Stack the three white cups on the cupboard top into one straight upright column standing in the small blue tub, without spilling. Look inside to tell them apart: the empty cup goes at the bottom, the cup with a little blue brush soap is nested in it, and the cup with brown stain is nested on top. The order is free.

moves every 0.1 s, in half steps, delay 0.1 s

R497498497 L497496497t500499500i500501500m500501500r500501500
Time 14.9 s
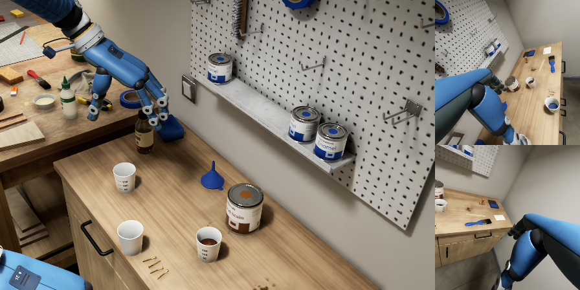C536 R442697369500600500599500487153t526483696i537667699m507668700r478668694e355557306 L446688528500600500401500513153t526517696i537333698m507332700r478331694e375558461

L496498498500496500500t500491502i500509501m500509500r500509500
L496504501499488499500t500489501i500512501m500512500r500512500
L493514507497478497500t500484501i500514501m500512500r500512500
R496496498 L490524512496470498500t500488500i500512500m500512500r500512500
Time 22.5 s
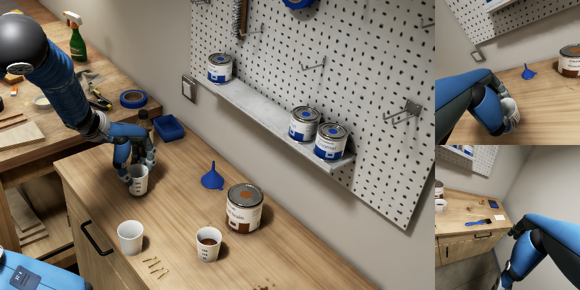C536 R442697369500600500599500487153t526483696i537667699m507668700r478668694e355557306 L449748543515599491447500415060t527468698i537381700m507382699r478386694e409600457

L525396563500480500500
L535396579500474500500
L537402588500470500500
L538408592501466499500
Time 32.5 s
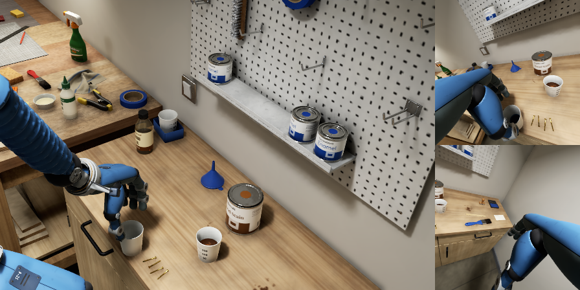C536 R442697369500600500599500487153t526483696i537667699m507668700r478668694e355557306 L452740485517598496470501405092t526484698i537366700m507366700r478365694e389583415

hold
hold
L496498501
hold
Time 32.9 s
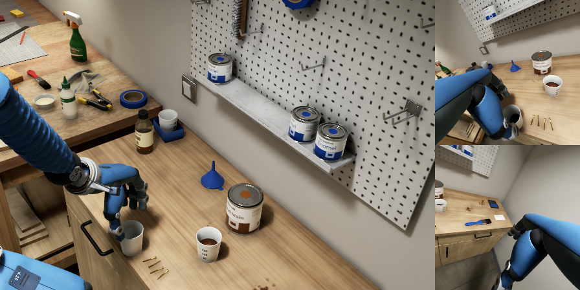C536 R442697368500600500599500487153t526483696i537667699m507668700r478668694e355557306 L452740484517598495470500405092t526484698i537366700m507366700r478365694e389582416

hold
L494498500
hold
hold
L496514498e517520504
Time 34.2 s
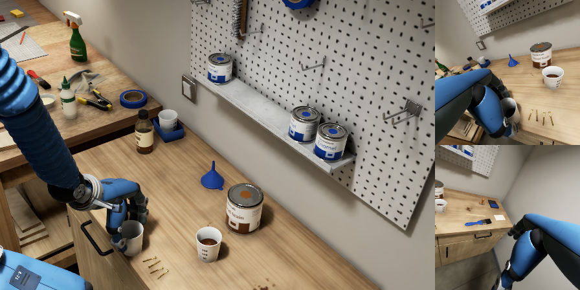C536 R442697369500600500599500487153t526483696i537667699m507668700r478668694e355557306 L452753484516599495470500405083t526479698i537371700m507370700r478371694e398587431

Lt500498500i500502500m500501500
Li500502500m500503500
Lt500498500i500502500m500501500r500505500
L497498500t500493500i500508500m500508500r500508500
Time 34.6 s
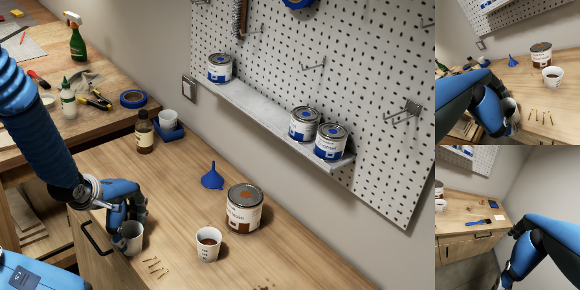C536 R442697369500600500599500487153t526483696i537667699m507668700r478668694e355557306 L452753484516598495470500405078t527477698i537373700m507373700r478373694e398587431

L497500500t500499500i500501500m500501500r500505500
Lt500497500i500502500m500502500r500504500
L497498500t500498500i500504500m500504500r500503500
Lt500496500r500505500
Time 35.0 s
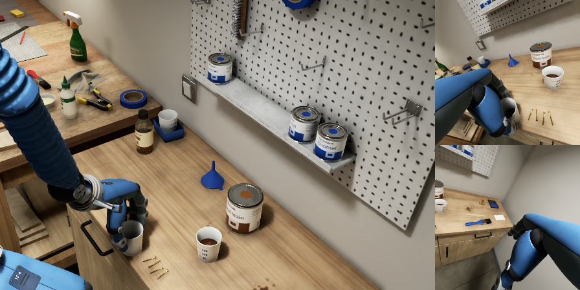C536 R442697369500600500599500487153t526483696i537667699m507668700r478668694e355557306 L452753484516598495470500405071t527473698i537377700m507376700r478380694e398587431

Lt500496500i500506500m500505500
Lt499500500i500501500m500500499r500504500
Lt500497500i500502500m500500499
Lt501494499i500504499m500501499
L497496500t501491499i500505499m500502500
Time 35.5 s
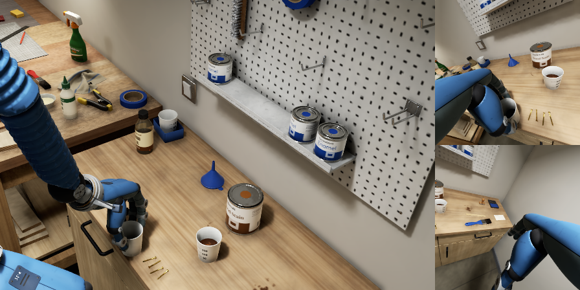C536 R442697369500600500599500487153t526483696i537667699m507668700r478668694e355557306 L452753484516598495470500405064t526472698i537381700m507381699r478385694e398587431

L497486500
L497474506t501492499i500506499m500503500r500501500
L500458524r500502500
L502448550500498500500i500507499
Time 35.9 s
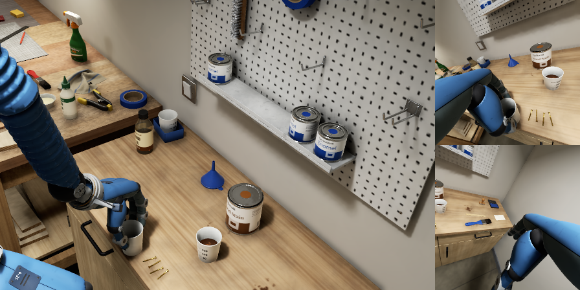C536 R442697369500600500599500487153t526483696i537667699m507668700r478668694e355557306 L452752484516598495470500405061t527469698i537382700m507382699r478386694e397586431

L506442581500496500500t500492499
L511438607500492500500
L513440621500488500500
L514442628501484499500
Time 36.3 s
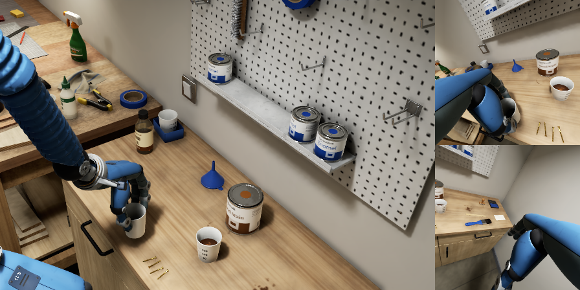C536 R442697369500600500599500487153t526483696i537667699m507668700r478668694e355557306 L454743496516599495472500404061t527469698i537382700m507383699r478388694e395581436

L511444631503482500500
L514444631504482499500e538594408
L517442628506482497500e548616407
L517444628506480497500e551620434
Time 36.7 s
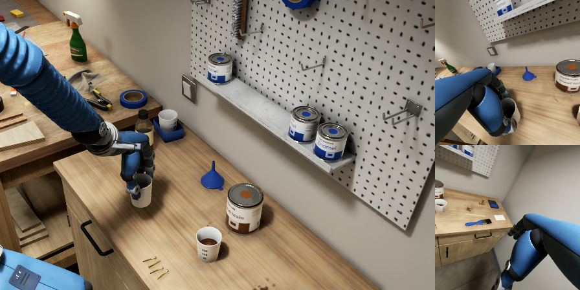C536 R442697369500600500599500487153t526483696i537667699m507668700r478668694e355557306 L457735518516599494481497402060t526469698i537382700m507383699r478388694e397584433

L513448629507478499500
L512450632507478499500
L512450632507478499500
L514450634507478499500e549588539
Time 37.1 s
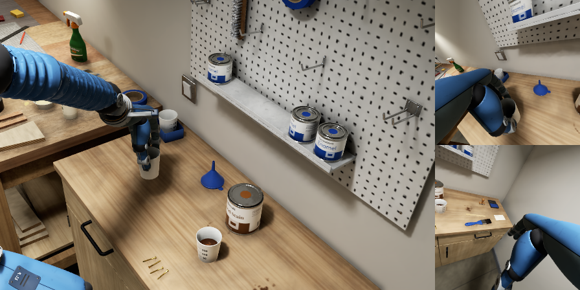C536 R442697369500600500599500487153t526483696i537667699m507668700r478668694e355557306 L460726541516599496493497400060t526469698i537382700m507383699r478388694e404599429

L514452634507478499500e546584550
L512454632507478499500e544580566
L512456632506480497500e537570582
L511458634506480497500
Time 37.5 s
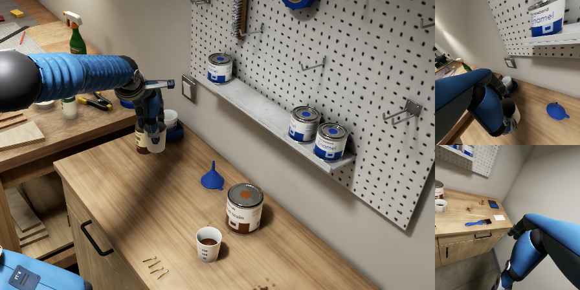C536 R442697369500600500599500487153t526483696i537667699m507668700r478668694e355557306 L463719564516599499506498400060t526469698i537382700m507383699r478388694e411610439

L511460636504482496500
L511462636506484497500
L509466638504488496500e513554624
L508474636504490496500
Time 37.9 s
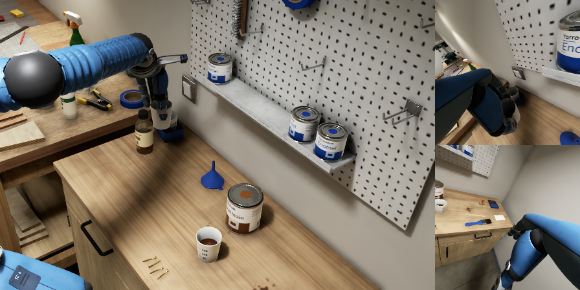C536 R442697369500600500599500487153t526483696i537667699m507668700r478668694e355557306 L466713588515599501517498402060t526469698i537382700m507383699r478388694e415617456

L504488629
L500504622
L495528610
L491550603506500495500
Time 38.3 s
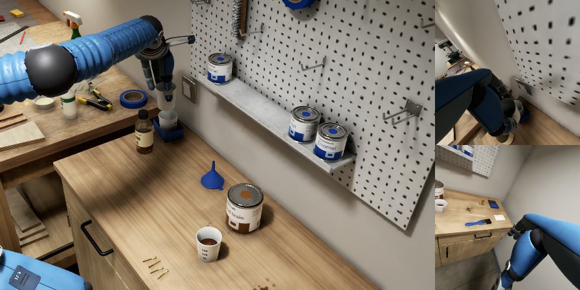C536 R442697369500600500599500487153t526483696i537667699m507668700r478668694e355557305 L467710610515599502522498402060t526469698i537382700m507383699r478388694e415624478

L492574583t502492499i499506499
L493584561e490586572
L496574534e494576544
L495554513
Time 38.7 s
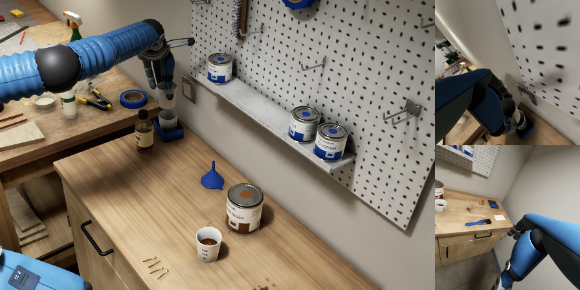C536 R442697369500600500599500487153t526483696i537667699m507668700r478668694e355557305 L466722626515599502522499402060t527469698i537382700m507383699r478388694e412633494

L496526501
hold
hold
L497498497
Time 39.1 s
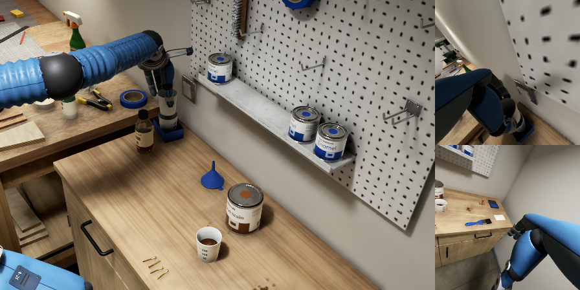C536 R442697369500600500599500487153t526483696i537667699m507668700r478668694e355557305 L466729628517599504522500402060t527469698i537382700m507383699r478388694e413638496

hold
hold
L497506497
L497518497t500492499
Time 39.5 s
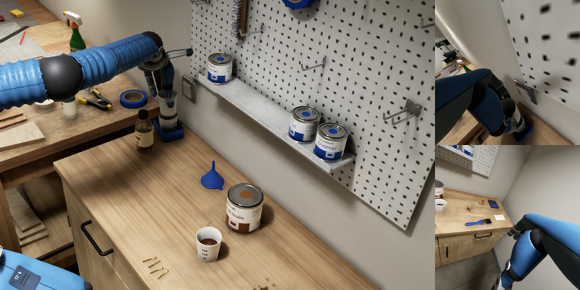C536 R442697369500600500599500487153t526483696i537667699m507668700r478668694e355557305 L466730629517598504522500402060t527469698i537382700m507383699r478388694e413639496

L496538496
L497552497
L497554497499500499500
L497544497t500494500i500504500
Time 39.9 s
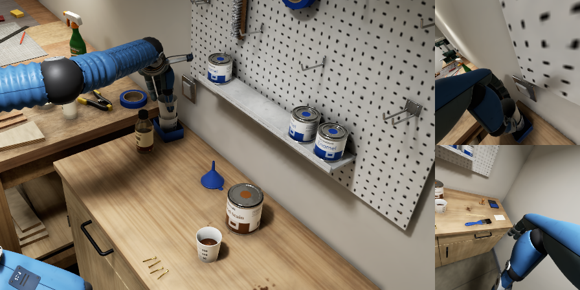C536 R442697368500600500599500487153t526483696i537667699m507668700r478668694e355557305 L466736628517599504522500402060t527469698i537382700m507383699r478388694e413642497

L497528497t500498500i500501500m500501500
L494514497t500501500i500499500m500499500r500499500
L496506496t500502500i500498500m500498500r500497500
Lt500503500i500497500m500496500r500496500
